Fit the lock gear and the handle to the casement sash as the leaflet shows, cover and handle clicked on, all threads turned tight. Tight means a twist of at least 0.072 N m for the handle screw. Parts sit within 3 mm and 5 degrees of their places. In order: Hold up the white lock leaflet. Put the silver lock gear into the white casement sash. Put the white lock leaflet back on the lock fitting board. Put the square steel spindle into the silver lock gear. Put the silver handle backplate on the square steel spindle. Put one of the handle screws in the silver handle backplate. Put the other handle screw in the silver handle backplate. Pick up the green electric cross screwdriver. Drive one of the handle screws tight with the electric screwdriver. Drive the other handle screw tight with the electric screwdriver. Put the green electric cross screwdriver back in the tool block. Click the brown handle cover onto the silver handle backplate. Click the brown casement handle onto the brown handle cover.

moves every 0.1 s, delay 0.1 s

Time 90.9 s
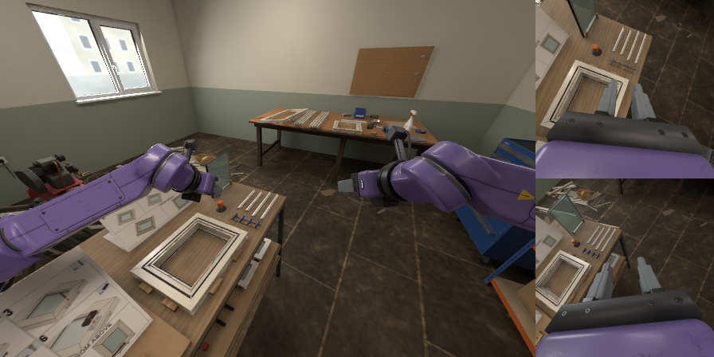C533 R553568345488561578599500515044e622543242 L460585362516573566597500477028e386571283 E502532

B500500438
B500500443
R499500500 L499500499 B500500448
B500500453
B500500459
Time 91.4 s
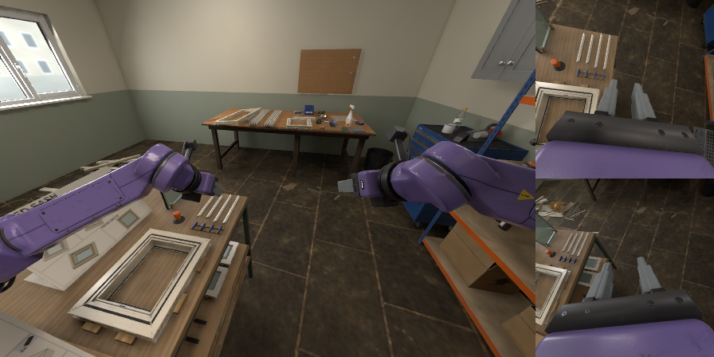C533 R553568345488561578599500515044e621543245 L460585361516573566597500477028e385571280 E502532

B500500465
B500500470
R499500500 B500500476
L499500500 B500500482
R498500500 L498500499 B500500489
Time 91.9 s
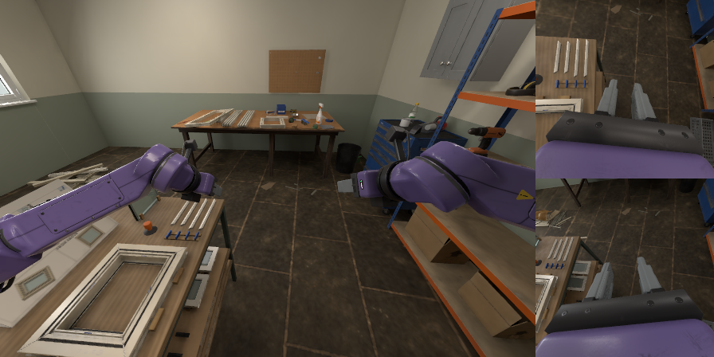C533 R553568345488561578599500515044e621542245 L459585361516573566597500477028e385571281 E502532

B500500495
hold
hold
hold
hold
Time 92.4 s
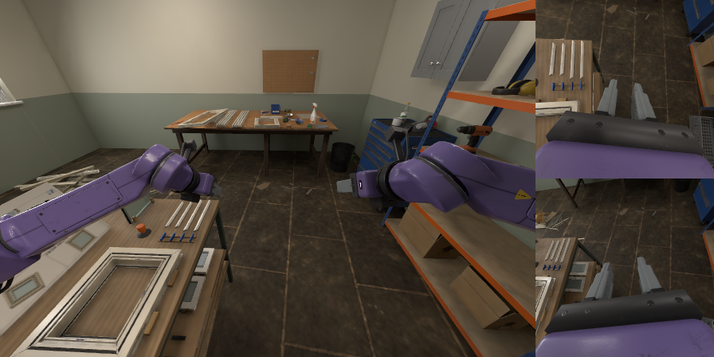C533 R553568345488561578599500515044e621542245 L459585361516573566597500477028e385571280 E502532

B499500500
B493500500
B484500499
B474500499
B465500499
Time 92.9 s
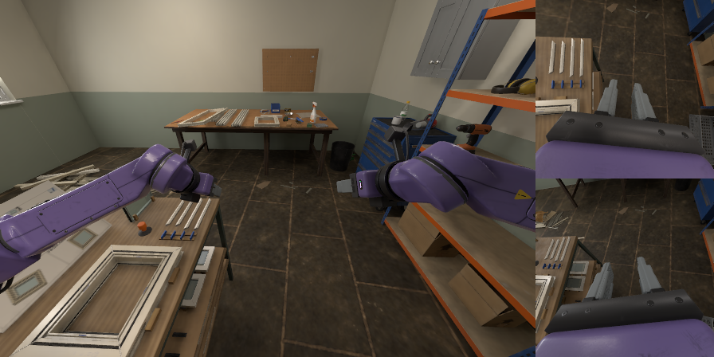C533 R553568344488562578599500515044e621542244 L459585361516574566597500477028e384571279 E502532

B456500499
B449500499
B443500499
B438500498
B434500498
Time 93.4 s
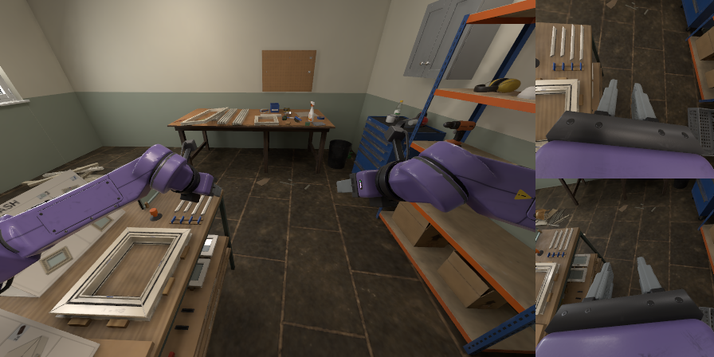C533 R553568345488561578599500515044e621542248 L459585361516573566597500477028e384571283 E502532

B432500498
B430500498
B431500498
B433500498
B436500498
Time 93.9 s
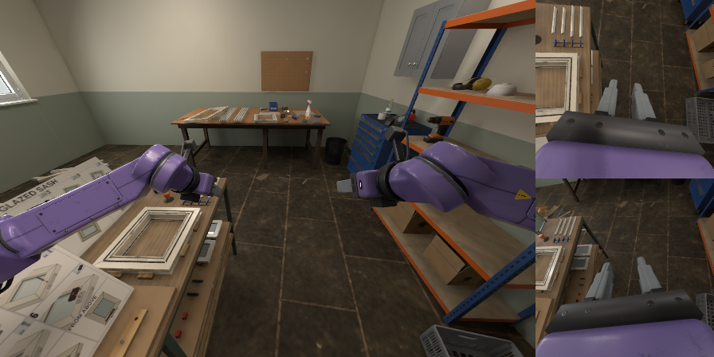C532 R553568345488561578599500515044e621542246 L459584361516573566597500477028e384571280 E502532

B440500499
B446500499
B454500499
B462500499
B470500499
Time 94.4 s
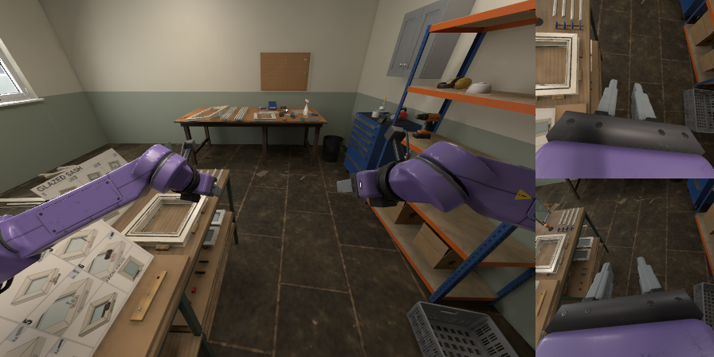C532 R553568345488561579599500515044e621542247 L459584361516573566597500477028e384571281 E502532

B479500499
B489500500
hold
hold
hold
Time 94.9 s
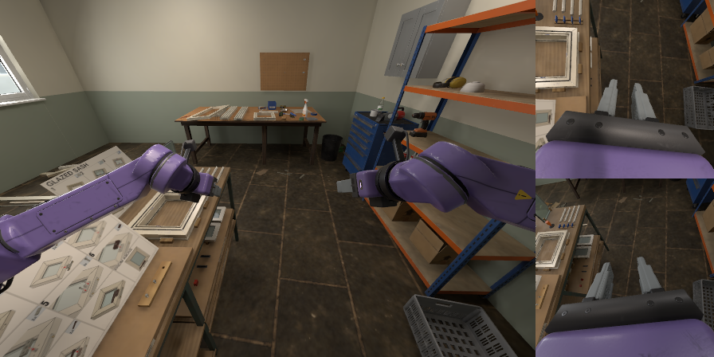C533 R553568345488561578599500515044e621542245 L459585361516573566597500477028e384571280 E502532

hold
hold
hold
hold
hold
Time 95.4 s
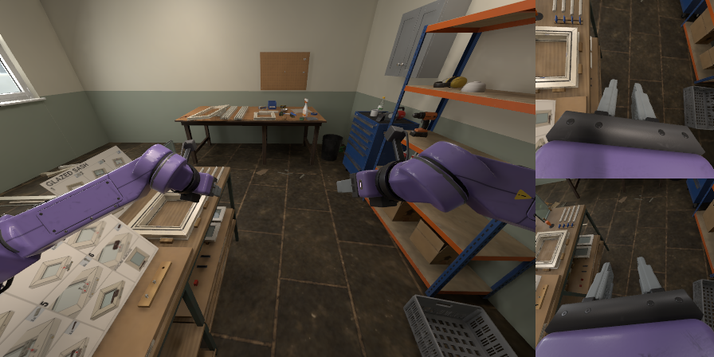C532 R553568345488561578599500515044e621542246 L459585361516573566597500477028e384571280 E502532

B500500501
B500500509
B500500525
B500500542
R497500501 L497500500 B500500556
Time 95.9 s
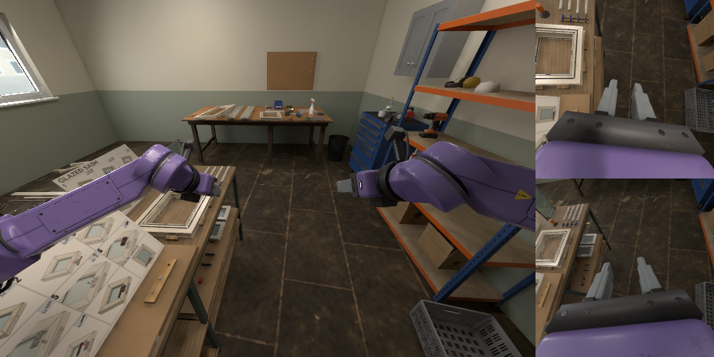C532 R553568345488561578599500515044e621542244 L459585361516573566597500477028e385571282 E502532

R496500501 L496500500 B500500564
B500500568
L499500499 B500500565
B500500558
B500500545
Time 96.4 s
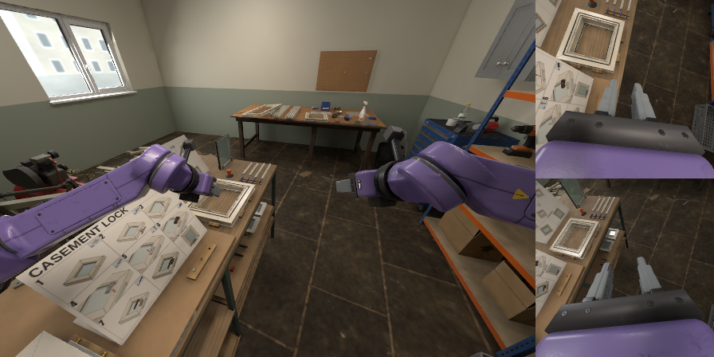C533 R553568345489561578599500515044e621542246 L459585361516573566597500477028e384571280 E502532

L502500500 B500500530
R502500500 B500500513
R503500499 L503499500
L503499500
hold
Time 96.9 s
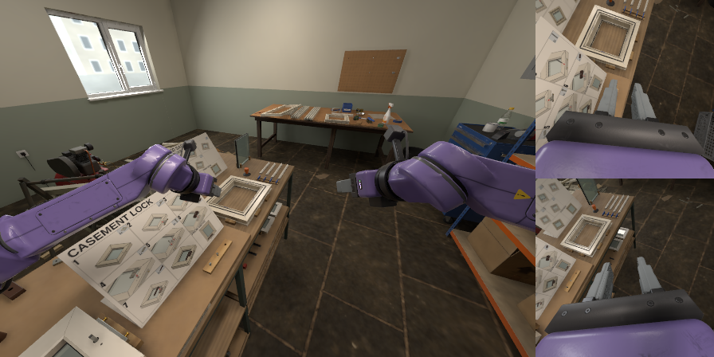C533 R553568345488561578599500515044e621542246 L459585361516573566597500477028e384571280 E502532

hold
hold
E502500
E515504
E541510
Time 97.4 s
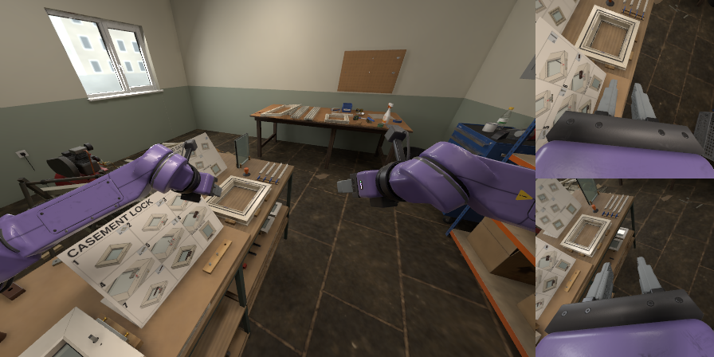C533 R555568344490561578599500513044e622542244 L461585362517573566597500475028e385571282 E502532

E574518
E605525
E630532
E645535
E649536
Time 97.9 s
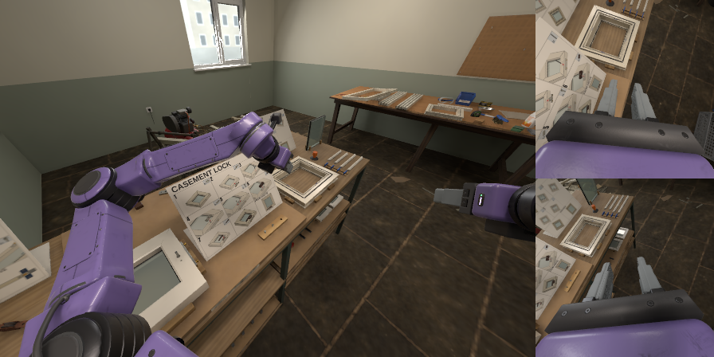C539 R601565308526561575594500467044e616540188 L526582366545573551575500434028e422568329 E529539

E641534
E623530
E594523
E559514
hold
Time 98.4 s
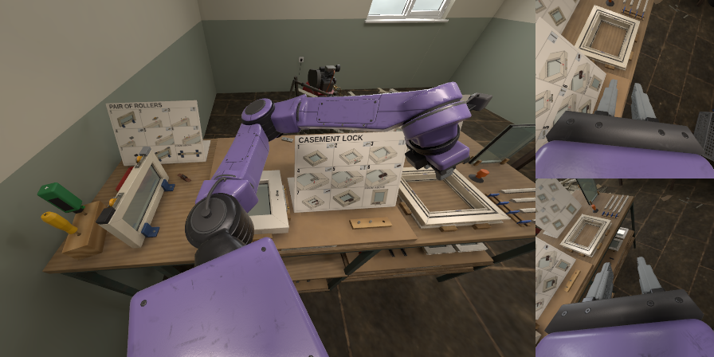C549 R629562229567561542553500415044e565536127 L606579322567573512518500402028e502565358 E568548

hold
hold
hold
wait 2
L498502507500499500500
L495504516500497499505
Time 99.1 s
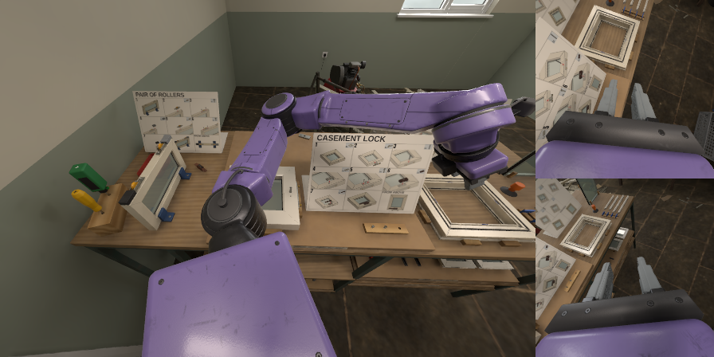C549 R628562221570561537547500412044e558536123 L612578315568573507511500401028e511565357 E572549

L490508532500495499500
L487509544500493499508
L485508555500492499500
L485506560501491498505
L485504562501490498500
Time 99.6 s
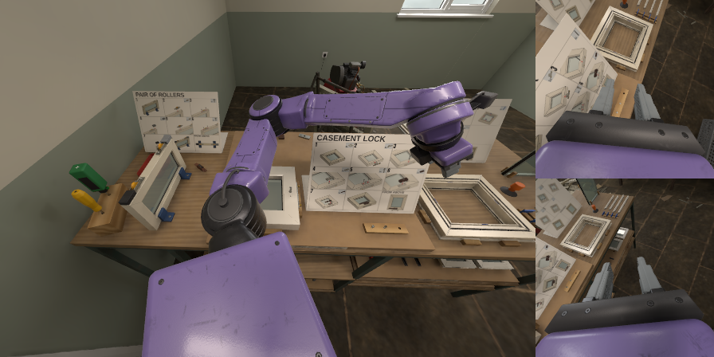C549 R628562221570561538547500412044e558536123 L607582333568572514521499402043e497568361 E572549

L486502562501490498505
L486500563501490498500
L486499563501490498505
L486499563501490499500
L486500562501490499505
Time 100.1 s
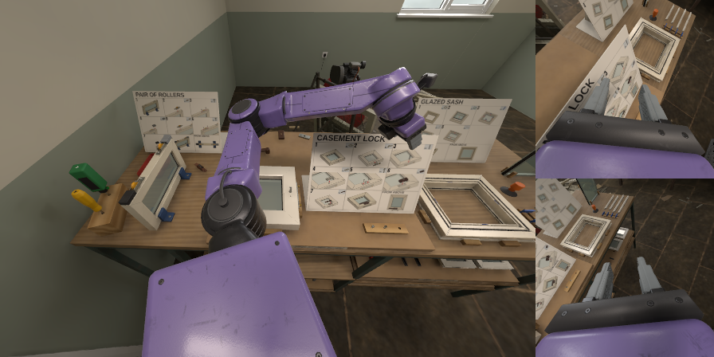C549 R628562221570561538547500412044e558536123 L601582359567570524534500406052e486571363 E572549

L485502562501490498500
L484503562501490498505
L482504562501490498500
L482506561501490498505
L480509560501490498500
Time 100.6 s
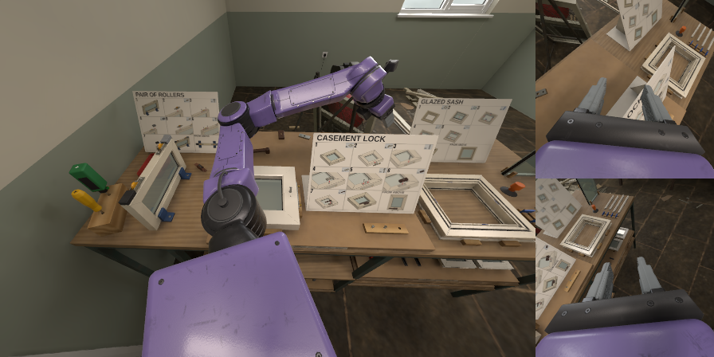C549 R628562221570561537547500412044e558536123 L594583388564568535548500412062e479572362 E572549

L480512559501490499505
L478515558502490499500
L478519556502490499505
L476522554502490498500
L475525552502490498503
